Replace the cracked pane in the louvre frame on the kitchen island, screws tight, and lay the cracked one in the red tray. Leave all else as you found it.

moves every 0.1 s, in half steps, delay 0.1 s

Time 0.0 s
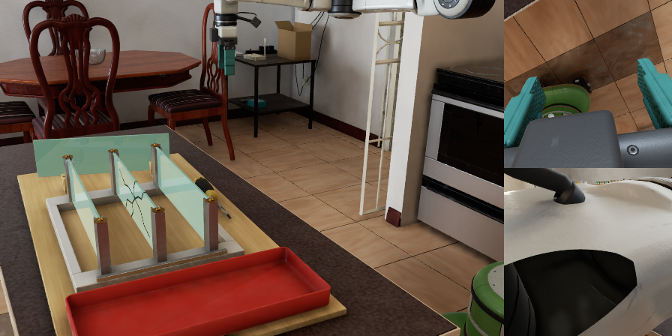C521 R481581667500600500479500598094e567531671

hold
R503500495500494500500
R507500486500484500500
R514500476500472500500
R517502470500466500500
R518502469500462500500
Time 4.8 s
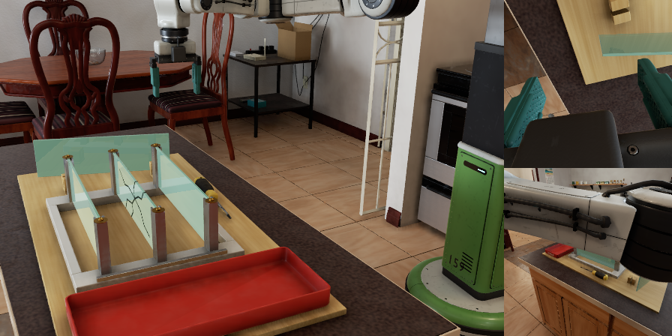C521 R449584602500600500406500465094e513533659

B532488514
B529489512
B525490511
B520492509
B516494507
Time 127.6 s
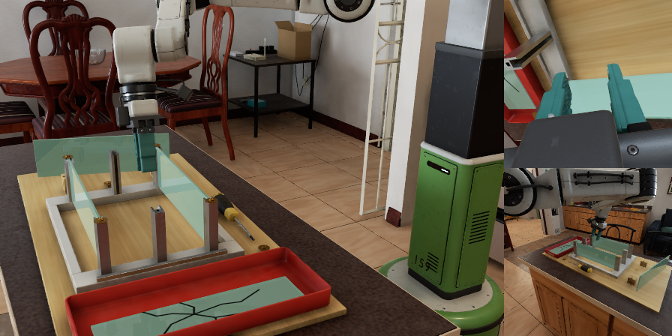C521 R448599505509596475466527590039e463519600

R452500599510504504500e514488559
R452500599510504502500e515486553
R453500597508504501500e517484552
R452500599508504503500e519486552
R452500599508504503500e520492550
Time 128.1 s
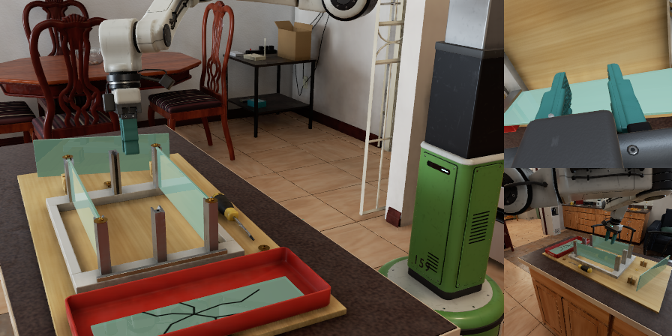C521 R434599534506598482470519593039e467515616

R452498599508506503500e519490544
R452500599510506502500e518490538
R452498599510504502500e518492536
R452500599508504501500e517498533
R452500599508504503500e517498531
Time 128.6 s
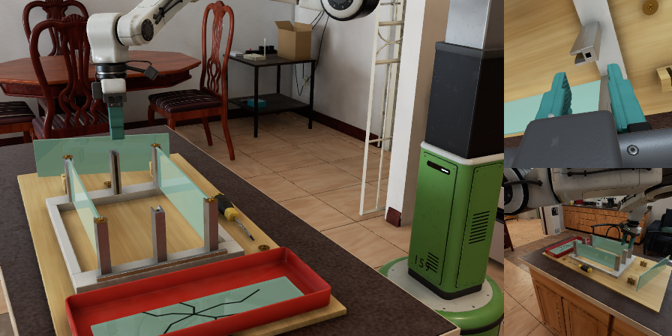C521 R421599560503599489474511596039e472513628

R452500599510504504500e514498525
R452498599510504502500e513500520
R453498597508506501500e509500516
R455502598508506501500e508504514
R458510590508504503500e503512509
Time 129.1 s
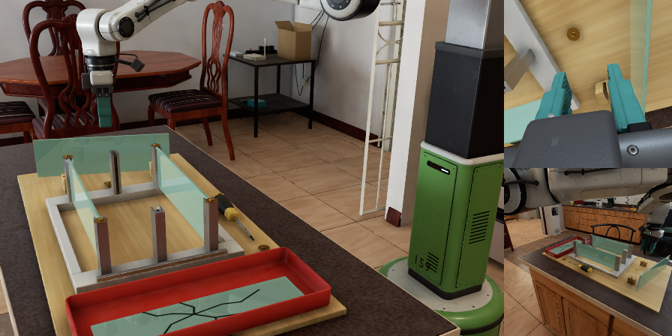C521 R409599586501600496478504597039e475513634

R462522577508502503500e501520504
R477534549e498524500
R493540519502502500500
R500528500
hold
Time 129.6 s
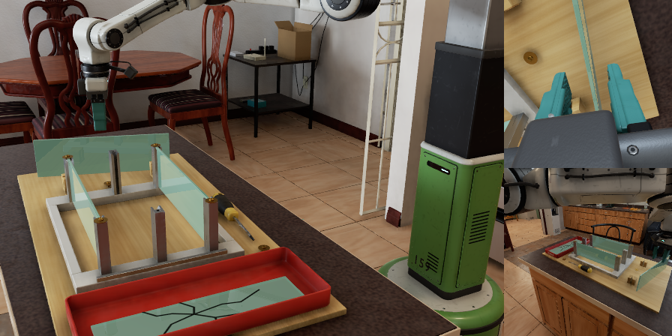C521 R402606600500600500480500598039e476518635

R500500498
hold
R500502500
R502514500
R504528501
R504536501
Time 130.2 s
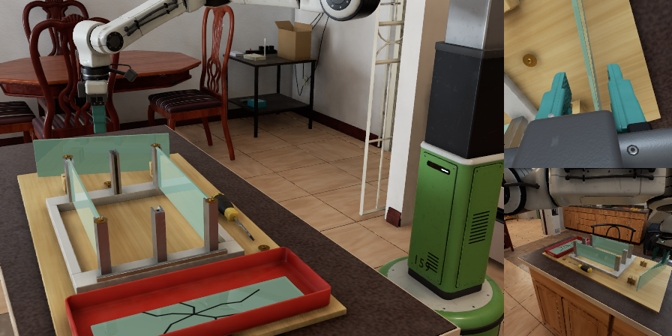C521 R402608600500600500480500598039e475520635

R502536500
R502534500
R500528500
R500516500
hold
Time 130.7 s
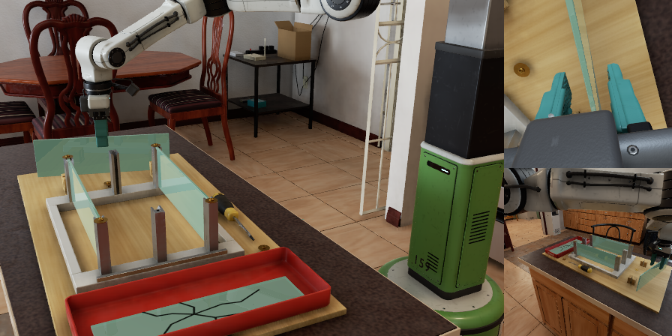C521 R403617600500600500480500598039e475526634

hold
R502498502500500500461
hold
hold
hold
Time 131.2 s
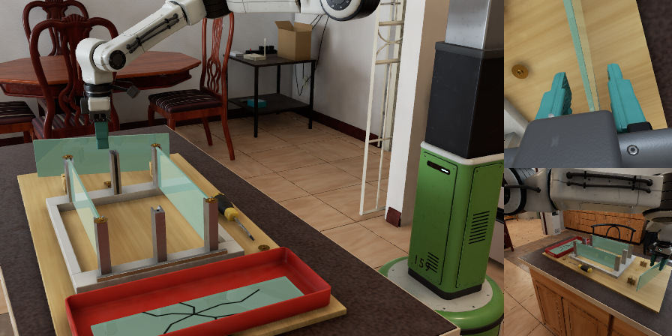C521 R403618600500600500480500598039e475526634

hold
hold
hold
hold
hold
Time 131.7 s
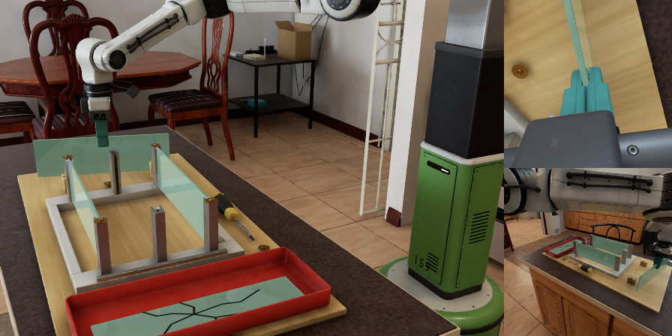C521 R403618600500600500480500598005e475526634

hold
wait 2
R500470500e500476502
R500438500e501456506
R498406500e505440509
R500392500e507434509
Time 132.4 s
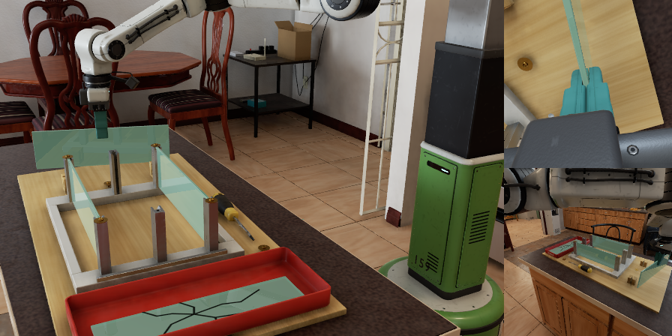C521 R403610600500600500480500598005e475522635

R500384500e510434510
R502390498500498500500e509442506
R507410483500492500500e508448499
R512432468500482500500e505458495
R518460454500472500500e499476492
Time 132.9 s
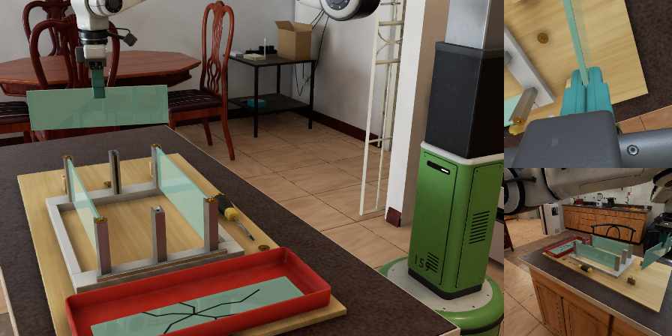C521 R403585599500600500477500597005e478506637

R523482447500466500500e497488491
R526496442500464500500e494496489
R527500440500462500500e492496486
R527500440500462500500e491496484
R527498440500462500500
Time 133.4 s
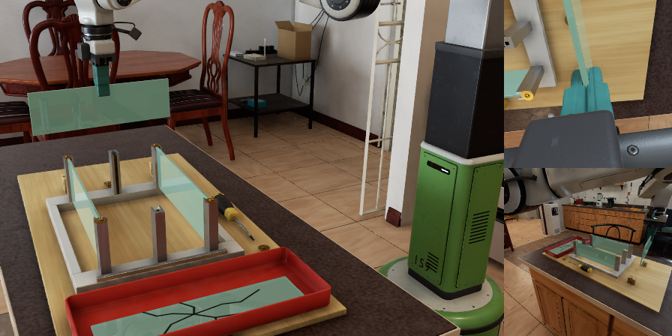C521 R410581583500600500446500584005e477502634

R527498440500464500500
R527498438500464500500
R527500438498462500500e488500478
R527500438498462500500e486496473
R526498442500464500500
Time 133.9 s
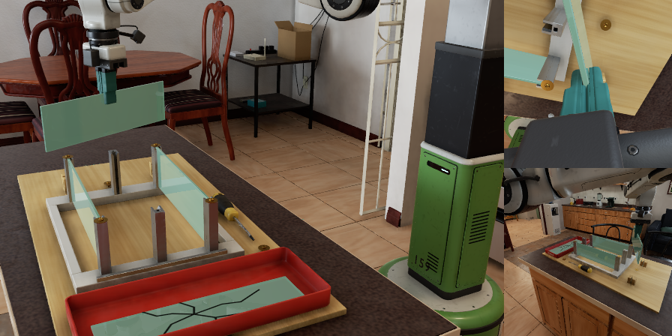C521 R416581568500600500423500564005e474503629

R527498440500464500500
R527498440500462500500
R527498438500462500500
R527498440500462500500e485504467
R527498438500462500500e486498463
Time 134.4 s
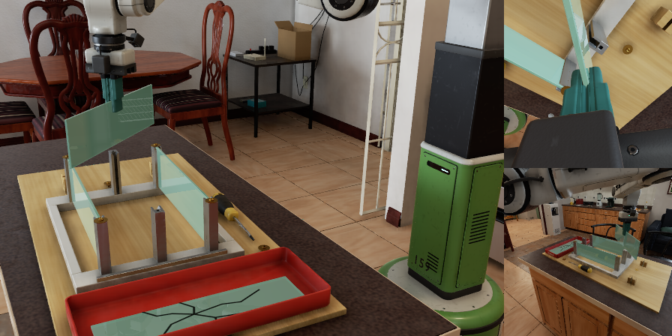C521 R424582551500600500405500530005e470504622

R527498440500464500500e486502463
R527498440500464500500e486502461
R527500440500462500500e487502459
R527498438500462500500e488504461
R527498440498464500500e487508457
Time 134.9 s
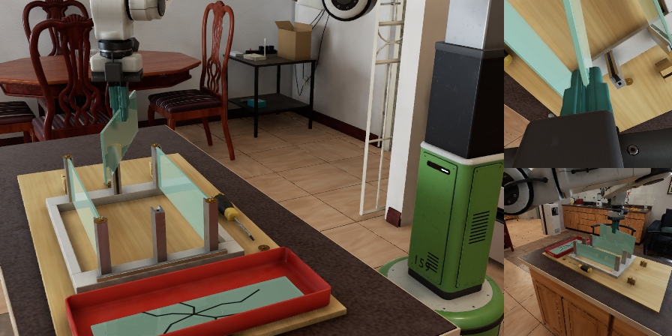C521 R431582534500600501400500495005e467505612

R527498440498464500500e489506458
R526500442500464500500e490504454
R524498445500466500500
R520498457500472500500
R514498468500480500500
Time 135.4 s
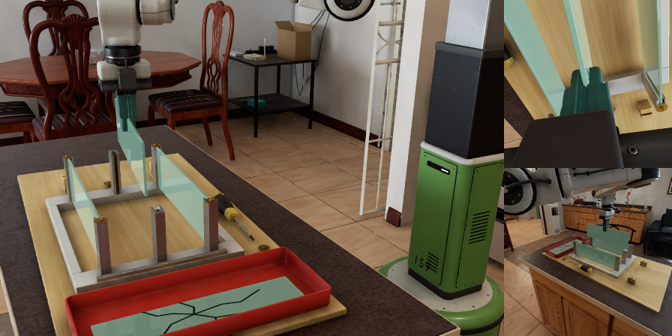C521 R437583520500600500406500466005e464507600

R507496483
R503496494
hold
hold
R498506500496498499500
R498514502492498497500
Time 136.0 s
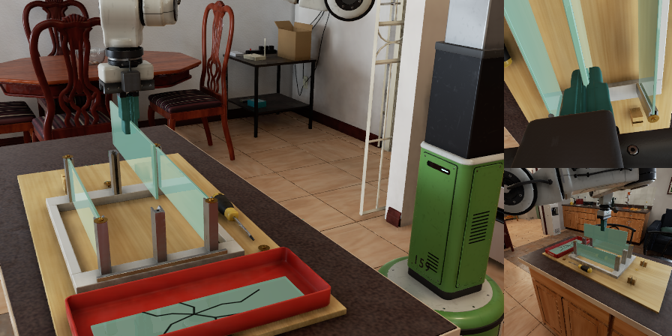C521 R439583516500600500409500458005e463507597

R498518502492500497500
R500516500
R500514502
R499510504
R499504506
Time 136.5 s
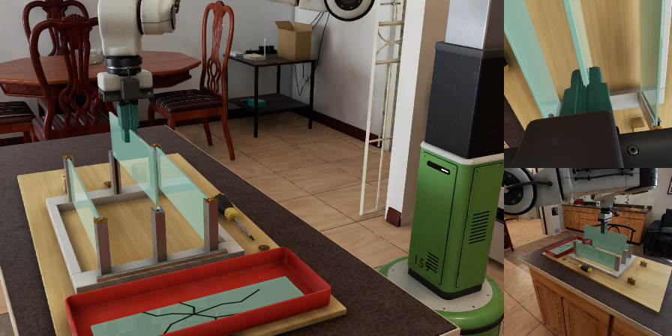C521 R438588516502600496410500457005e463512599

R499502504502500500500e500494498
R500508500504500503500e499496492
R501514496506500503500e497500481
R503510496
hold
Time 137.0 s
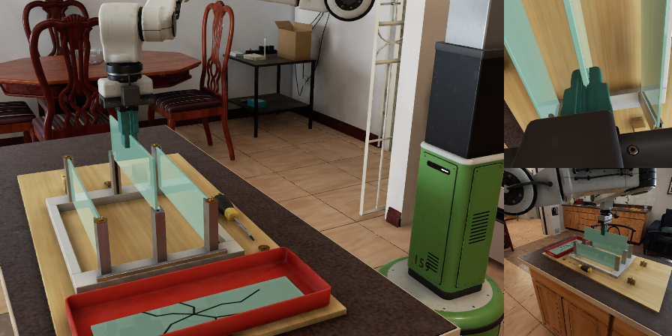C521 R438591517501600499410500457005e463512597

hold
R500518500
R500540500
R500554500
R502554500
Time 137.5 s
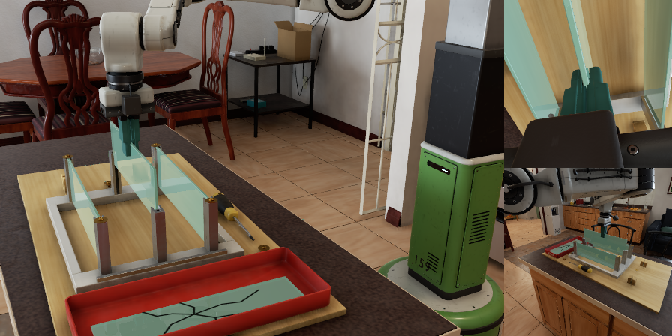C521 R438596516501600499410500457005e462515597

R502554500e498528489
R500550500
R500538500
R500526500
R500516500
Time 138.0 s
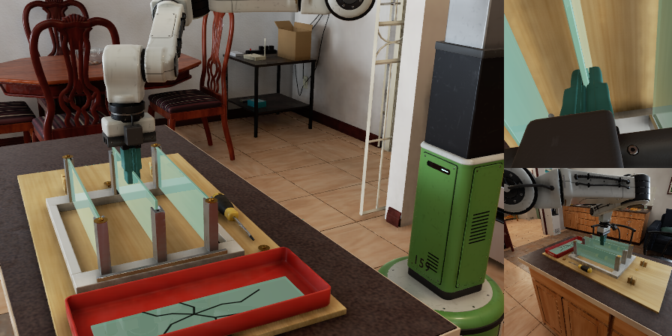C521 R438610516501600499410500457005e462523595

R502514500
R500508500
R500504500500500500500
hold
hold
R502506500500500500527
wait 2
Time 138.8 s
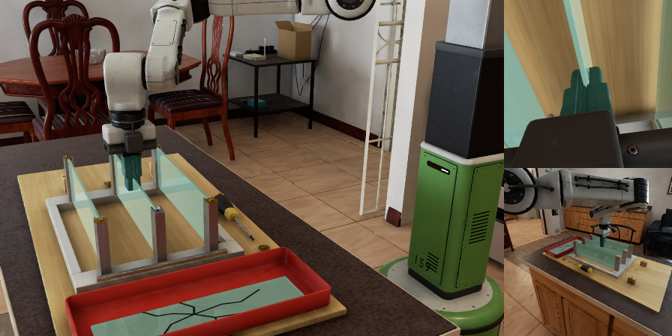C521 R438613516500600500410500457005e462525594

hold
hold
hold
hold
hold
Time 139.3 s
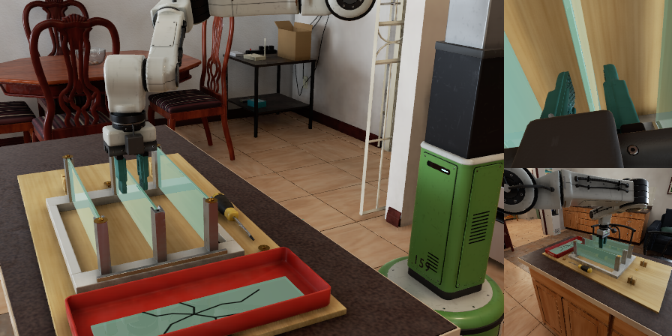C521 R438613516500600500410500457032e462526594

R497484504500500500503
R494456511
R484446534e502462533
R470462568
R457480594
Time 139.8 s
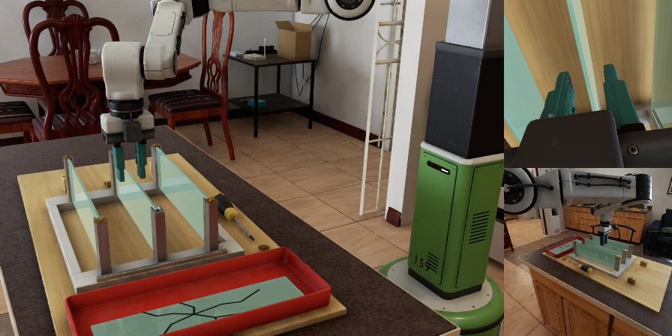C521 R437607519500600499410500457032e462521598

R454488602e516482572
R452488601e519482568
R452488601e518486560
R452488601e520488558
R452488601e521492554
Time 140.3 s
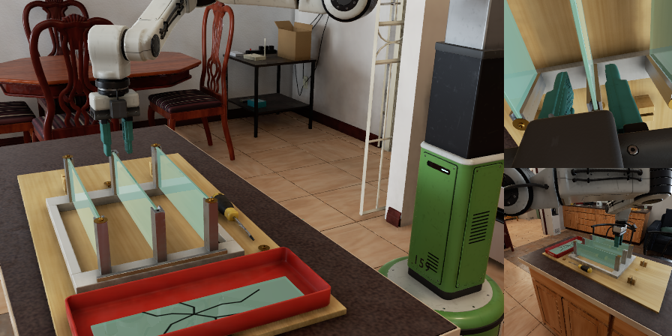C521 R425603545500600499410500457035e467517616

R452492601e522494550
R454498602
R458522588
R471560564
R484590536e498556498
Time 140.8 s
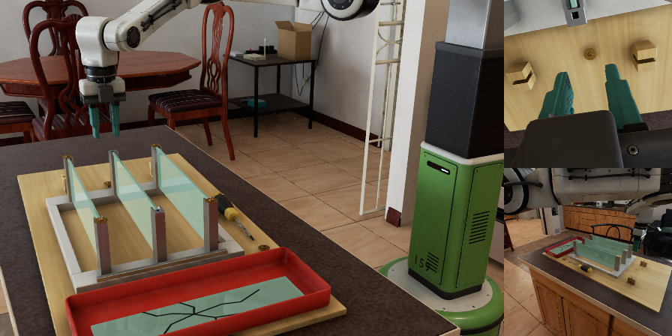C521 R412603571500600499410500457035e472518628

R493602515e496558487
R497592504e493554481
R500572500
R500544498
R502518498
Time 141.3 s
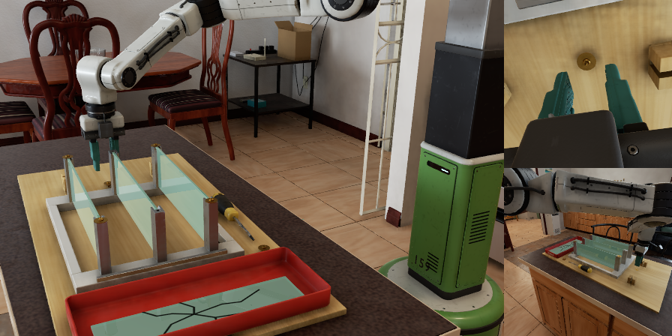C521 R410626576501600500410500457035e471532626

hold
hold
hold
R502520502
R502538502502500500500
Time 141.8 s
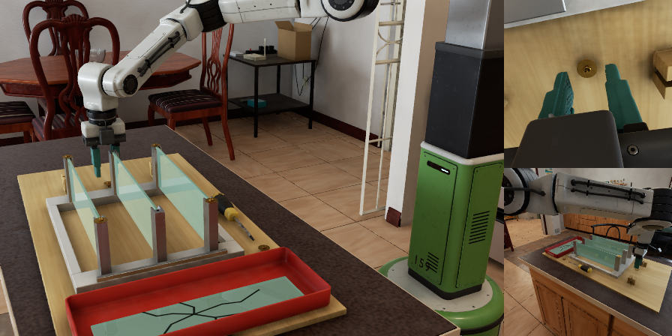C521 R410628576500600500410500457035e471534625

R502536500
R502520500
R502510500
hold
hold
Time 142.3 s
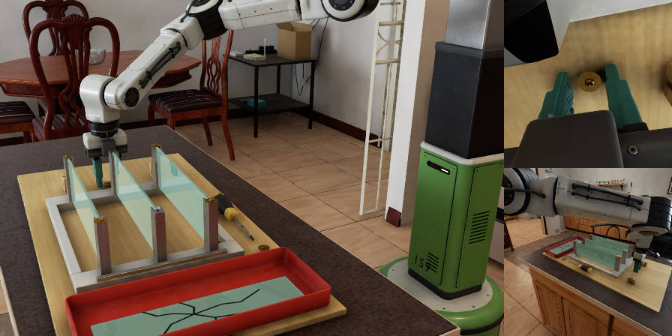C521 R411635576500600501410500457035e471538624

R500498500500500502497
hold
R500498500500500500500
hold
hold
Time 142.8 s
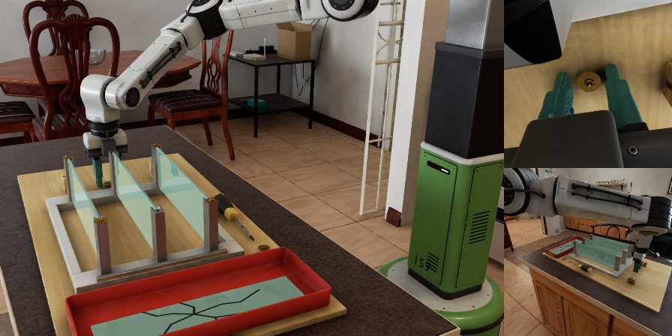C521 R411635576500600500410500457032e471538624

R500500500500500500497
hold
R500500500500500500497
hold
R500500500500500500497
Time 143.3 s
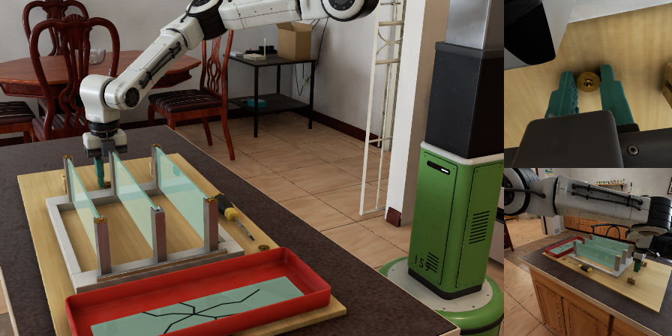C521 R410635576500600500410500457026e471538624

hold
R502498500500500500497
hold
hold
R500500500
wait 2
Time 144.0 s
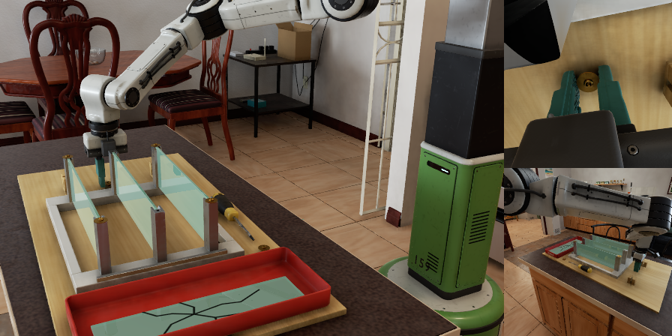C521 R411635576500600500409500457022e471538624

R500474500
R500444498e496460510
R503420494e498442514
R509410485e498440512
R515410470e501442508
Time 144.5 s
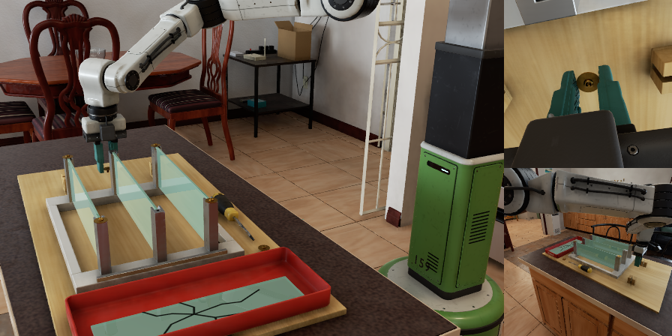C521 R411623575499600501409500457022e471531626

R522416455
R526422444
R529428440
R526432442e493454481
R525448448
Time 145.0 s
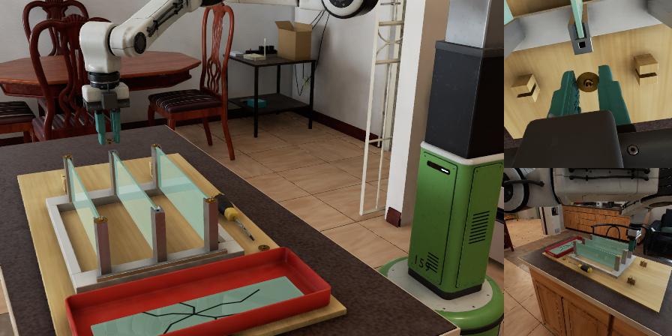C521 R417602562499600500410500457022e470518625

R516484466
R504518487
R500524500
hold
hold
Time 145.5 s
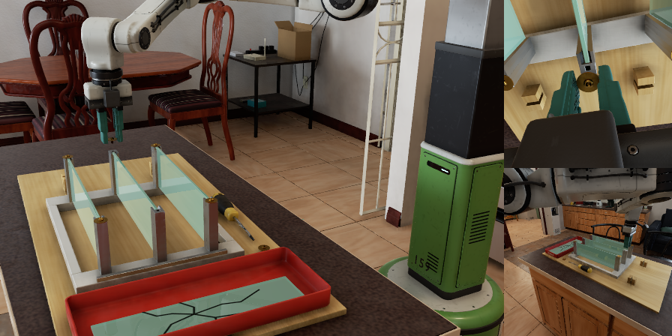C521 R420600556500600501409500457022e469516622

R500512500
R500522500498500500500
R500522502
R500514502
R500510500
